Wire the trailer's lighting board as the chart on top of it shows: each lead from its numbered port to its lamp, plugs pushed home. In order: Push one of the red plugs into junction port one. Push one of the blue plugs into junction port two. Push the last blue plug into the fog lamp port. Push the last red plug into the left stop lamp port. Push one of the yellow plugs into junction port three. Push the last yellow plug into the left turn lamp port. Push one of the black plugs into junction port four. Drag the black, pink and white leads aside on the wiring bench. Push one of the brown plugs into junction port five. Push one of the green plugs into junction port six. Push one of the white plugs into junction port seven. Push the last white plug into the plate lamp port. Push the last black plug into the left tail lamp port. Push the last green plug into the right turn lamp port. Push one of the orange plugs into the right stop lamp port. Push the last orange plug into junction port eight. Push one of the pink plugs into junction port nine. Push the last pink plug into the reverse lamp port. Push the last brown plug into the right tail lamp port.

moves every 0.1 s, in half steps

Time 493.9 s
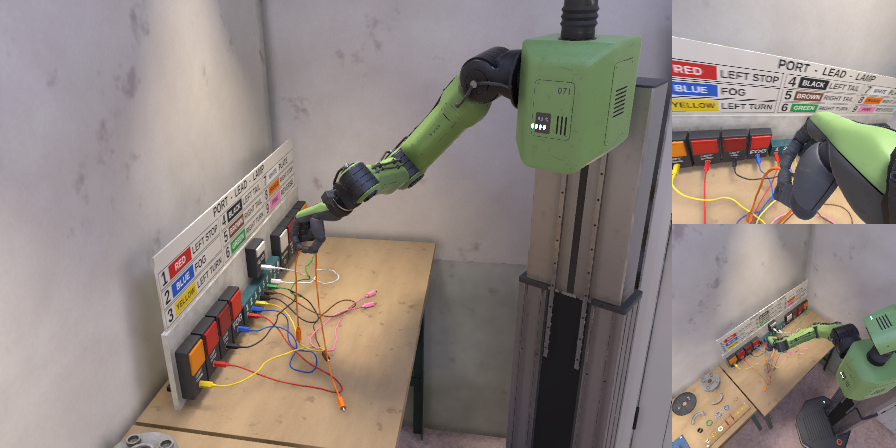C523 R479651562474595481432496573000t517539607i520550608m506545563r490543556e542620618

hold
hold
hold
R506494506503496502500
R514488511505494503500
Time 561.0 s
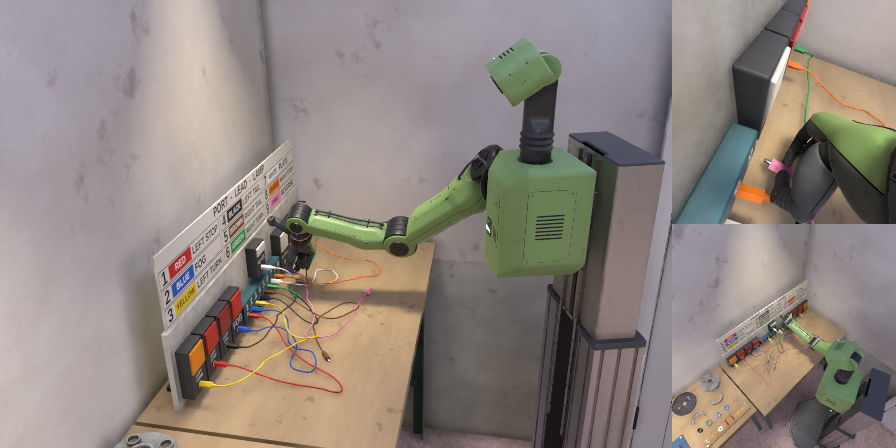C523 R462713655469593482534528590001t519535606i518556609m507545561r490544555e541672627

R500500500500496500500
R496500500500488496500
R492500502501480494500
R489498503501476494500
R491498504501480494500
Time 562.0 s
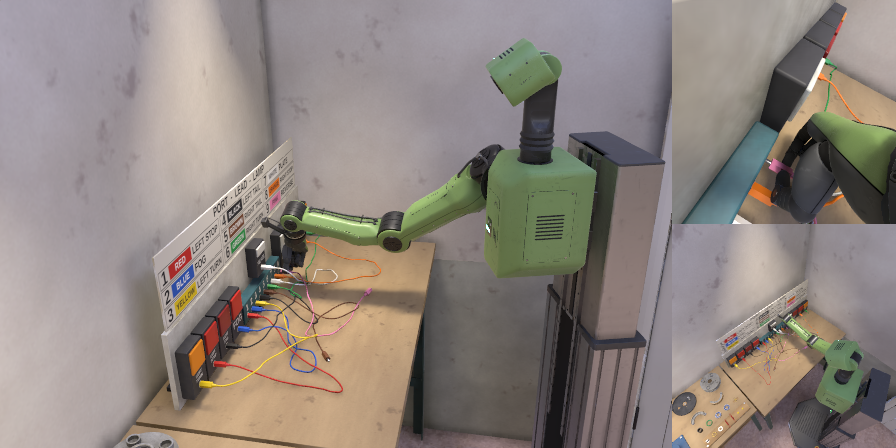C523 R458713657478595476518528594001t519535606i518556609m507545562r490544555e537668626

R493498500t500510495i502489493r500499500
R493498500t501512493i503487491
Rt501514492i503485490
Rt502516490i504483488
Rt502518489i504481487
Rt503520487i505479484
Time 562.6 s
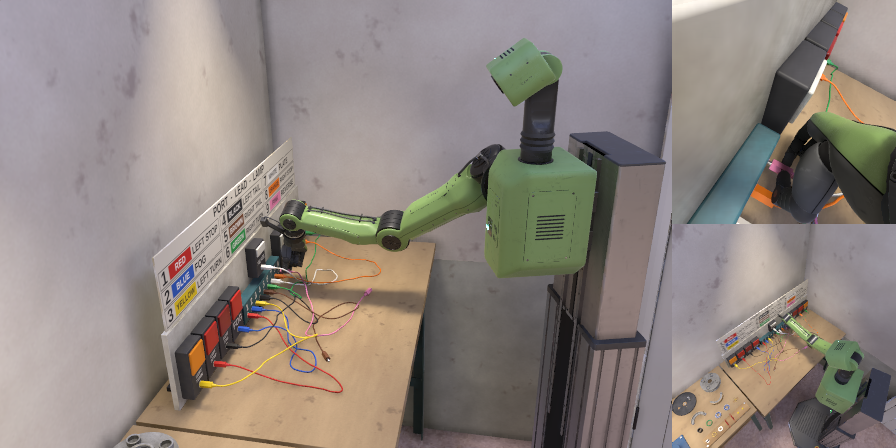C523 R457713657478595476518528594001t518535606i519556609m507545562r490543555e536667626

Ri505479484
R496500500
R491500499499500502500
R488498500
R486498500497500501500
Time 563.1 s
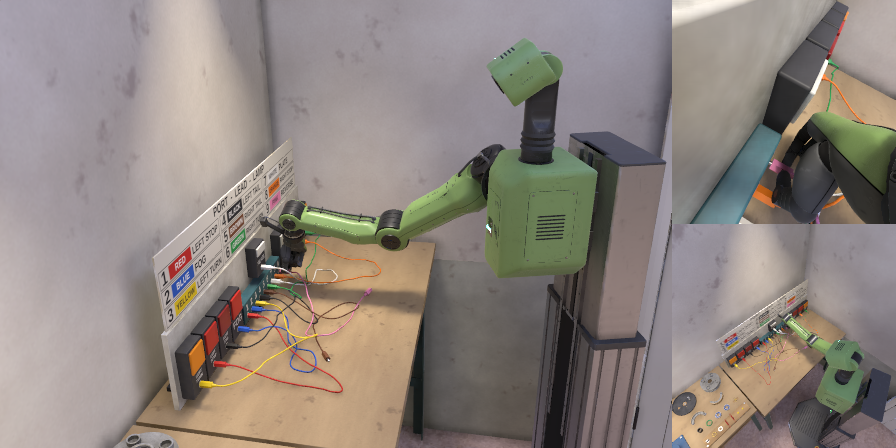C523 R457713657478594476518529594001t518535606i518557609m507545562r490543555e535667626

R486498500
hold
R488498500
hold
hold
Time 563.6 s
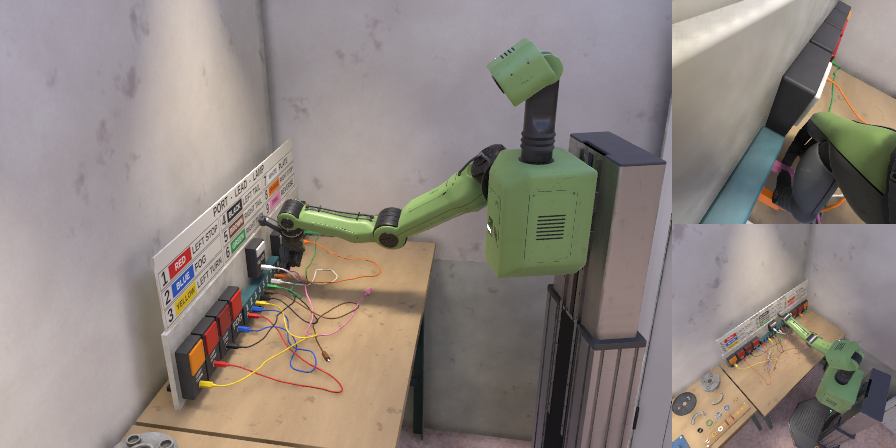C523 R456712657478594475519530594001t517535606i518557609m507545562r490543555e534665626

hold
R498500499t502514492i503485490
R501500498t501503498i501496498
R503500499500500500500t500499500i500501500
R503496499t499497500i499502500
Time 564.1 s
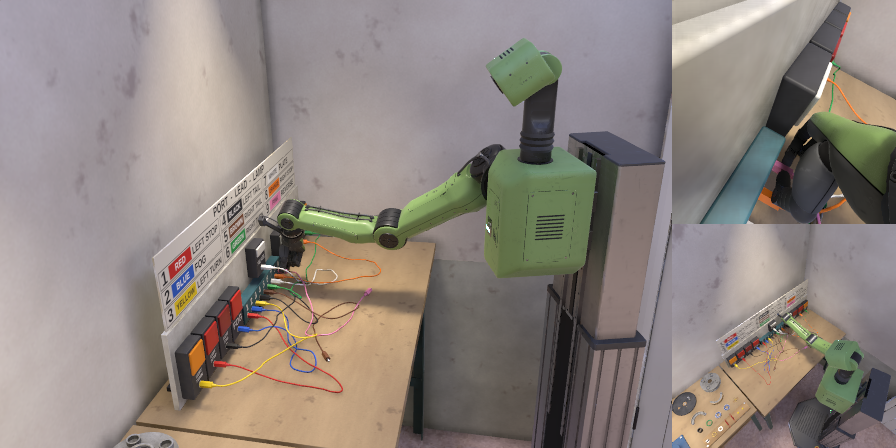C523 R456712657478594475519529594001t518535606i519557609m507545562r490543555e534666626

R510482504503500499500t499496500i499504500
R522464507506500499500t500495500i499507499m500500501r500500501
R534442510509500496500t500494500i499509499m500499505r500499505
R544430509510494495500t500496500i499506499m500498507
R552444488515472491500m500498508r500499505
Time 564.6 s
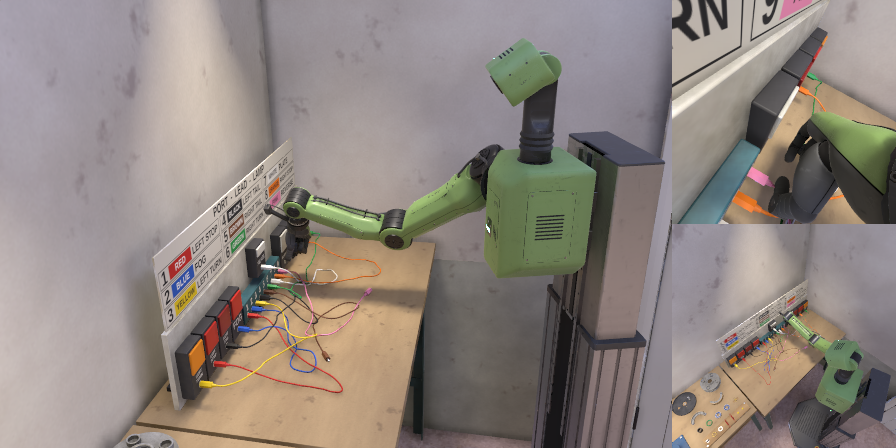C523 R463701659480596481518523596013t517527606i517567608m507544567r490542559e539668630

R560468464518448486500m499500506r500499505
R559486459522434483500m499500504r500499505
R551494464523430482500m500500503r500499504
R545500469525430483500i500499500m500500502
R540502473527430484500
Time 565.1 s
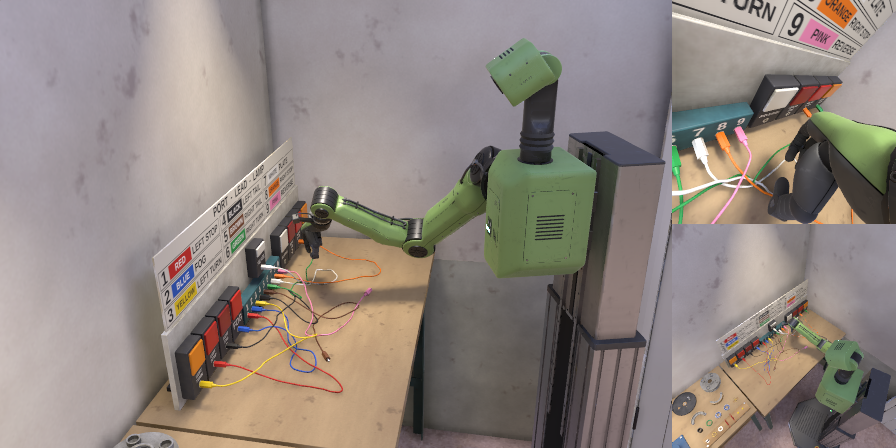C523 R478696651501600497462503593013t517527606i517567608m506543574r490541566e555678635

R540504471528432482500
R540506466528432482500
R539510463528434482500
R541514462528434482500
R543516461529434480500
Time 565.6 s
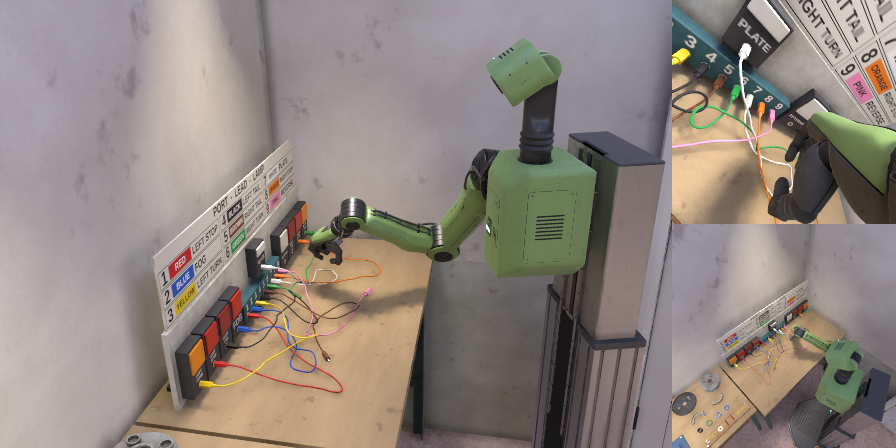C523 R490698644509595529414493550013t517527606i517567608m506543574r490540566e572683638

R545516462530436479500
R543514466529438480500
R540514466528442482500
R536512473524452484500
R527508479519462488500
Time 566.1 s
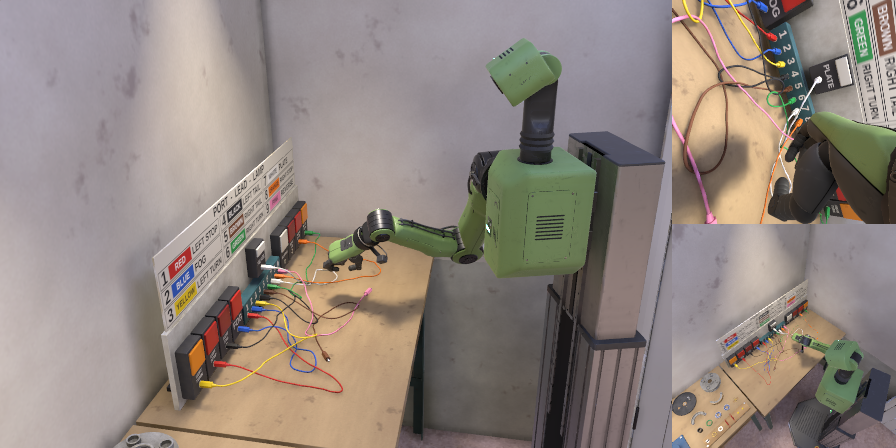C523 R501701636500582557400504495013t517527606i517567608m506543574r490540566e587685639

R515504488510480495500
hold
R499502497
hold
R500500500500500500500
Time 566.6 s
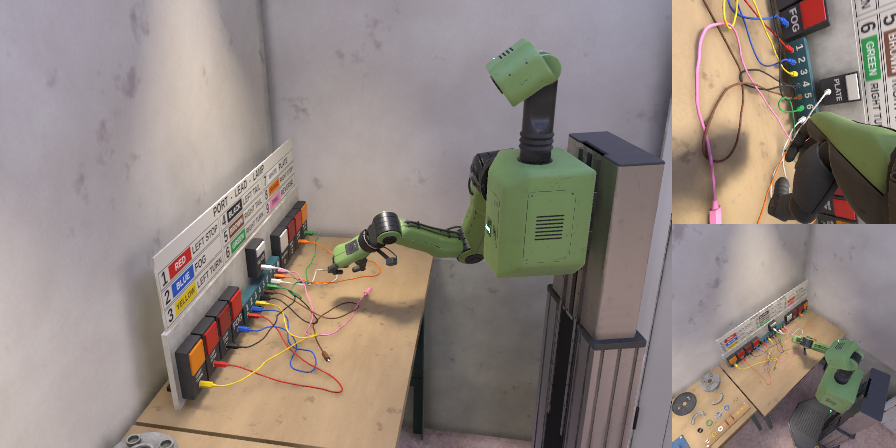C523 R503701635497580560401506486013t517527606i517567608m506543574r490540566e590686639

R500500500
R500498500
R500490500e499490497
R500480500e501478498
R501470498e501470498
R501462498e498464499
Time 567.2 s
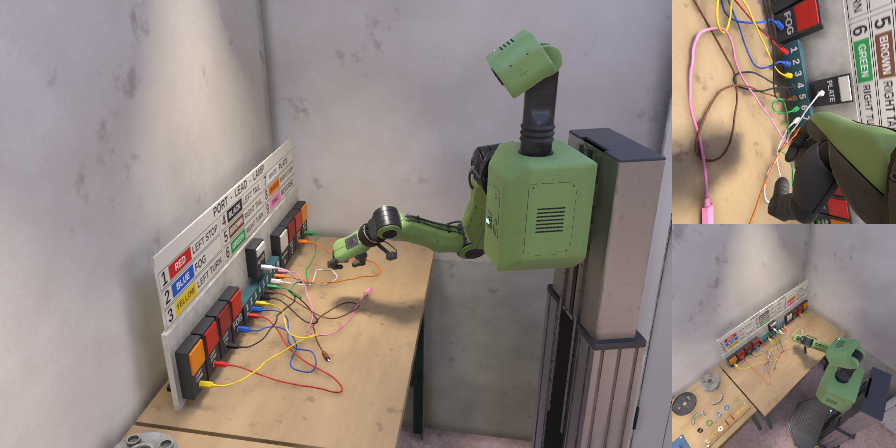C523 R503696635497580560401506486013t517527606i517567608m506543574r490540566e590682639

R500454500e496460500
R499450502e494458501
R500452500e497458501
R500456500e500458500
R500456500e500458500
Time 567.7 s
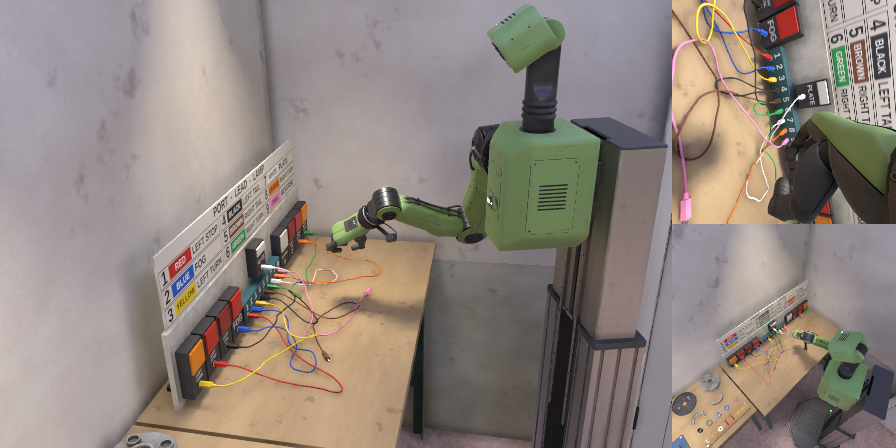C523 R503683635497579561401506487013t517527606i517567608m506543574r490540566e589670639

R500456500e500456500
R500456500e500456500
R502456501e500456500
R502454501e499456502
R500454500e497456501
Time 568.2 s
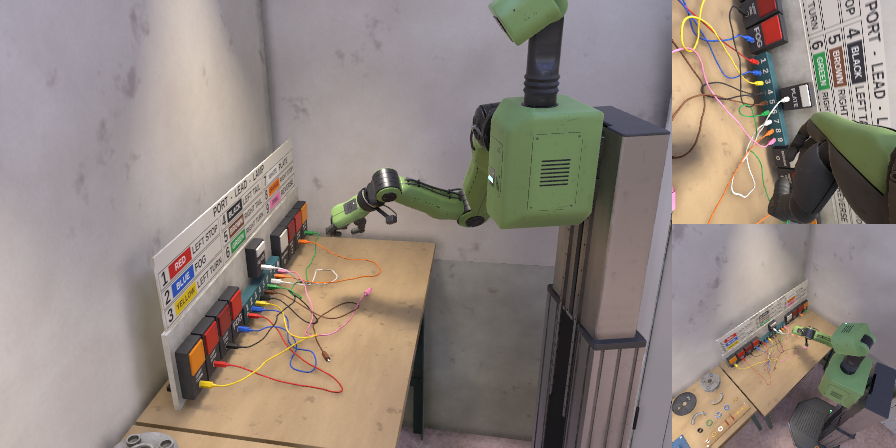C523 R503671635497579561401506487013t517527606i517567608m506543574r490540566e589657639

R500456500e498458499
R500458500e500458500
R500456500e499458502
R499456502e500458500
R499454502e499456502
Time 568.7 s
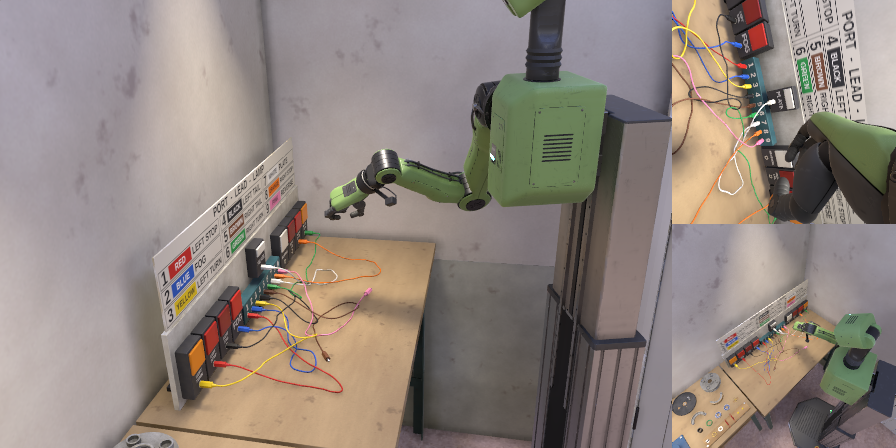C523 R503658635497579561401506487013t517527606i517567608m506543574r490540566e589645639

R500456500e500456500
R500458500e500456500
R502458501e500456500
R502460501e503458499
R500470500e506460499
